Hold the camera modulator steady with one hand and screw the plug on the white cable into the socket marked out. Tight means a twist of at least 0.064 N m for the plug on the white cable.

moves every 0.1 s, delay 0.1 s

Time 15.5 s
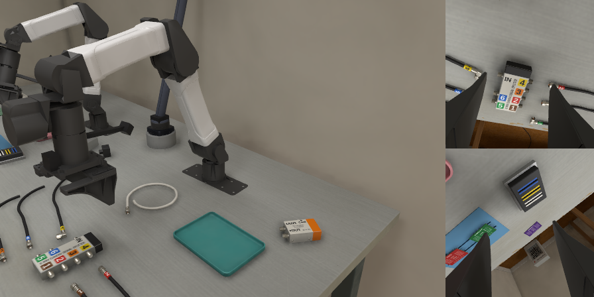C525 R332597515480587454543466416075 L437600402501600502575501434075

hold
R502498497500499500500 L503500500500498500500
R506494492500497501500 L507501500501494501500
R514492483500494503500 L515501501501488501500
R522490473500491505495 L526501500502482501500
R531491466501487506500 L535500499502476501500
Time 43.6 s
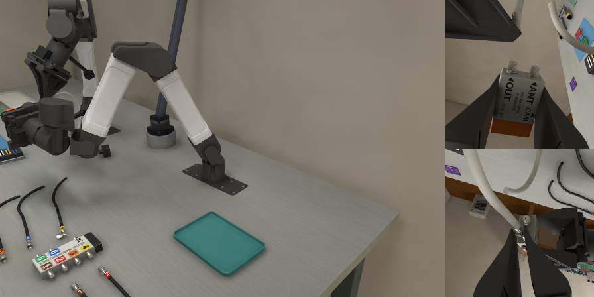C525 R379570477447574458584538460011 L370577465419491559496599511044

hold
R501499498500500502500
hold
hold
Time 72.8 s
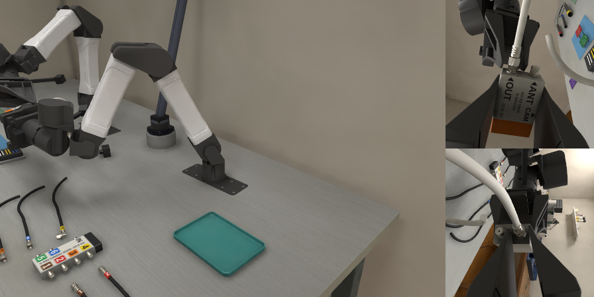C525 R377573468544532416535408483022 L370578464419491557497599511044

R497496506524499559500
R496495504523499558500
R497497503523500558500
R499497501523500558500
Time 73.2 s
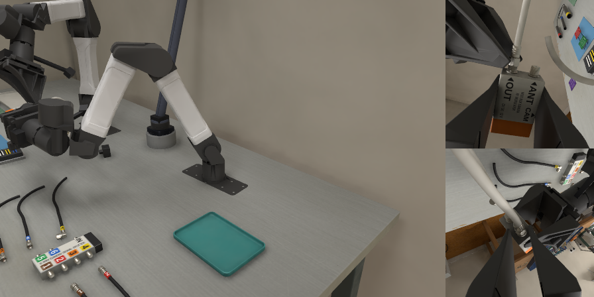C525 R376572470499577436588470463022 L370578464419491558497599511044

R501495500522500557487
R502494499516499543500
R500495501508499523500
hold
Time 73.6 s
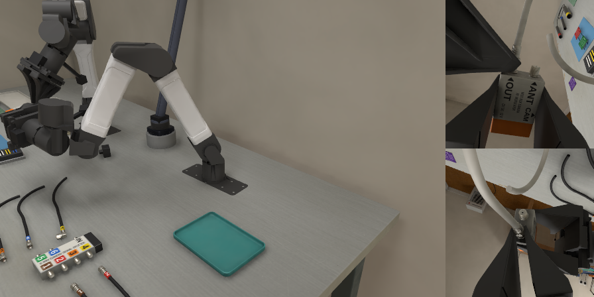C525 R376571470443571458582545465012 L370578465419491558497599511044

R500496500
R498497501495500487495
R497498502487500467500
R498499502479500450500
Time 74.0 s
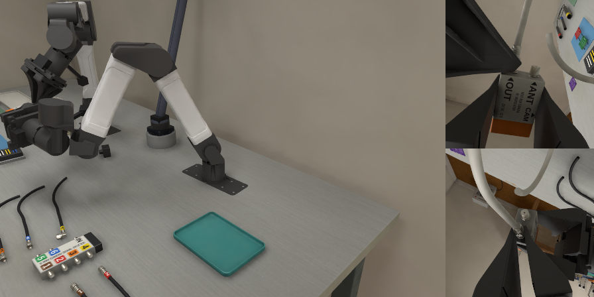C525 R376571470444571458582545466012 L370578465419491558497599511044

R500500501477500445500
R502499501477500444500
R503499501476499443500
R504498500475499443500
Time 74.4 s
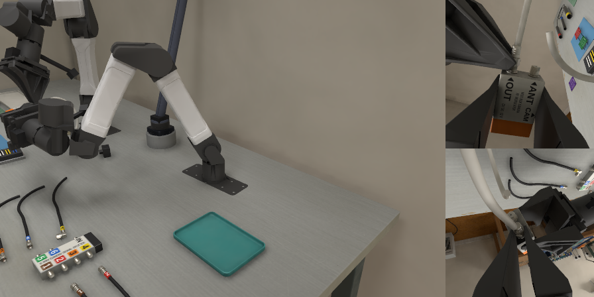C525 R376572470499577436588470462012 L370578465419491558497599511044

R503496498475500444500
R502495500481500458500
R500495502489499480500
hold
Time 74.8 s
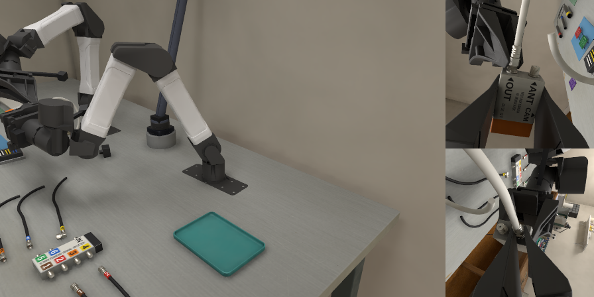C525 R377573469542539418543412480012 L370578464419491558497599511044

hold
R501495502497499497500
R501495501493500488500
R501495499489500477500
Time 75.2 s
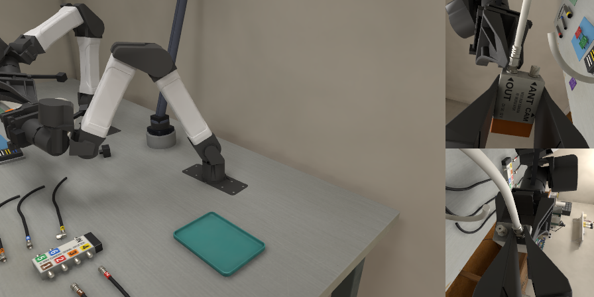C525 R376573469544534417538409483012 L370578464419491558497599511044

R501496499487500471500
R501496499487499472500
R501497501491499481500
hold
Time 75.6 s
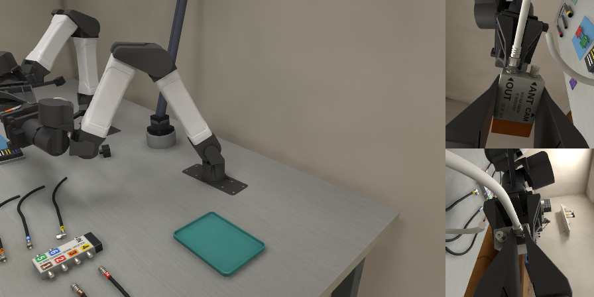C525 R377572469550506414505400497012 L370578464419491558497599511044

R501499501499500498500
hold
R499500501
R499500501500500499510
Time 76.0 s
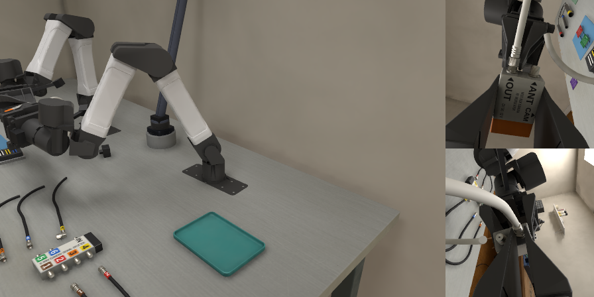C525 R377572469551499414498400500012 L370578464419491558496599511044

R501501501
R501502500501500500500
R499502498507501515500
R498500498514501536500
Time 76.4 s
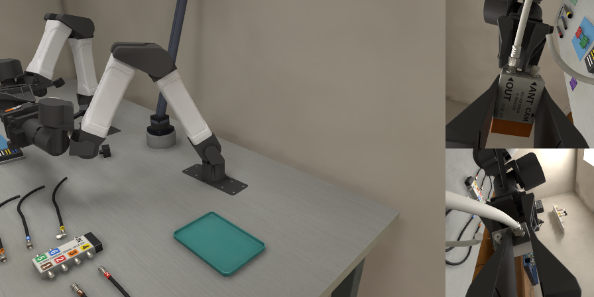C525 R377572469551499414498400500022 L370578464419491558496599511044

R498498501520500552500
R498499504523498559500
R497498505524498560500
R497496505524499559500
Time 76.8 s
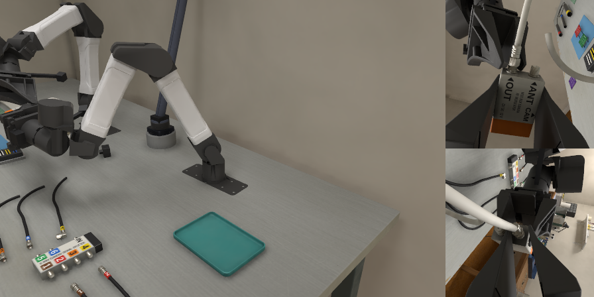C525 R377573469537547420553418476022 L370578464419491558497599511044

R498496504524500559500
R498497504523500558500
R499496503523499557500
R500494501522499557486
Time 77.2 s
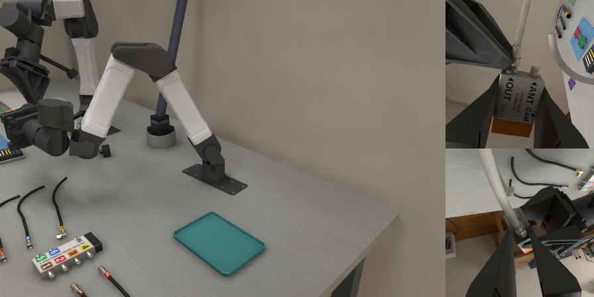C525 R376572470484580442592490461022 L370578464419491558497599511044

R501494499516499543500
R499495501508500523500
hold
R499497500500500502496
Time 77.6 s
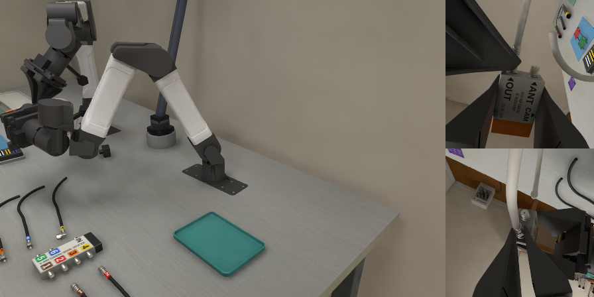C525 R376571471441570459581548466012 L370578465419491558497599511044

R497498501494500488500
R496499502486500468500
R497500501479500451500
R499500501477500445500
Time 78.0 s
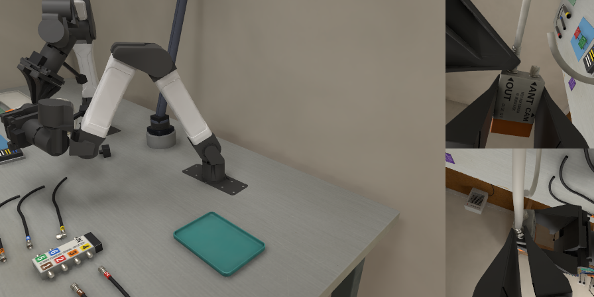C525 R376572471455576453588530463012 L370578465419491558497599511044

R501500500477500444500
R502500500476500444500
R503499498476500443500
R502497496475501443500
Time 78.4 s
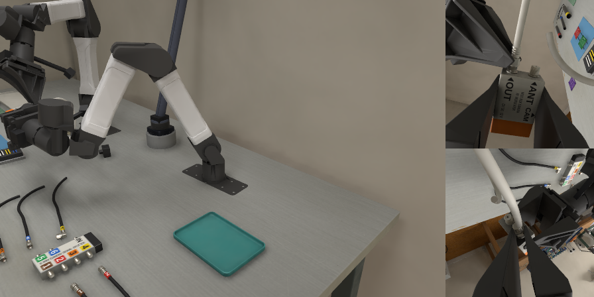C525 R376573470514570430580450466012 L370578465419491558497599511044

R501496497478501449500
R500495499482501460500
R499495499485501467500
R499496498486500470510
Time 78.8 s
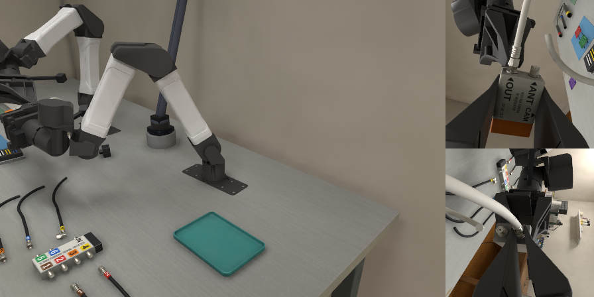C525 R377573469547526415528405487012 L370578464419491558497599511044

R500497500490500478500
hold
R499499500504500512500
R498501498514501534500
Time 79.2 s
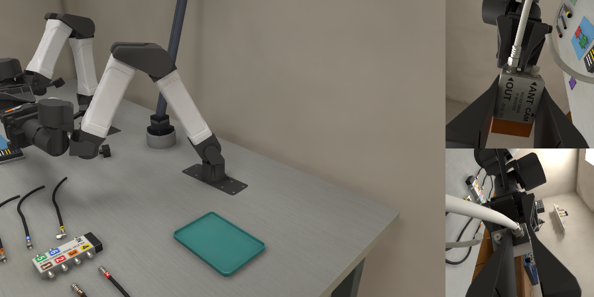C525 R377571469550499414499400500022 L370578464419491558497599511044

R498496500520500551500
R498496503523499559500
R499498505524498560500
R499497505524498559500
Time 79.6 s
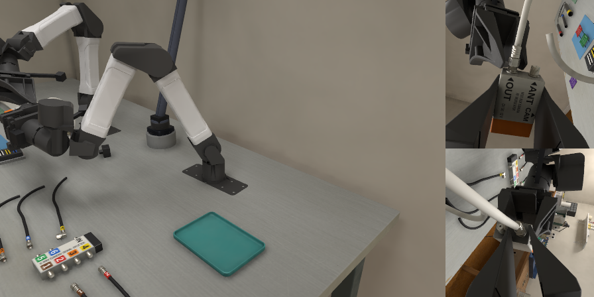C525 R376573469537547420552418476022 L370578464419491557497599511044

R498497504524499559500
R497496503523500559500
R499495502523500558500
R501494500522499557486
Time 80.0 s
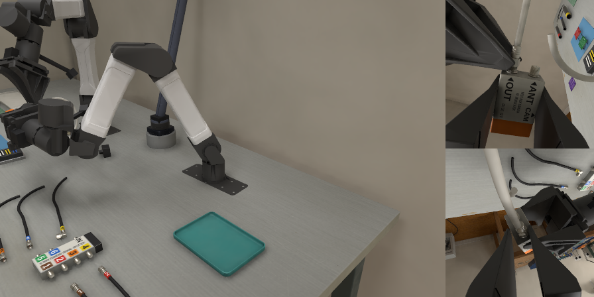C525 R376572470484580442592490461022 L370578465419491558497599511044

R502494499516499543500
R500495501508499523500
hold
R500497500500499501497
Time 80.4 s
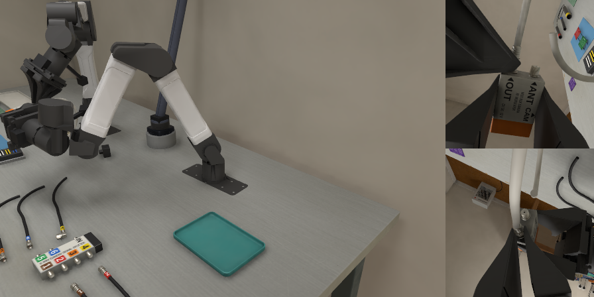C525 R376571470441570459581549466011 L370578465419491558497599511044

R498498501494500487500
R497499502486500467500
R499500502479500450500
R500500501477500445500
